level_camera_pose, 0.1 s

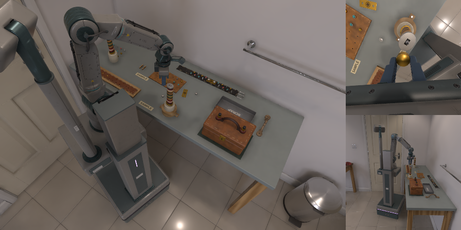R -20 862 808, 0 100 -1, 4 -1 -100, 26. Base. Camera 1118, 3 82 57, 100 -3 0
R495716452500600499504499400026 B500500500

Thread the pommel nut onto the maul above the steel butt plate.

R495714449499600499506500400016
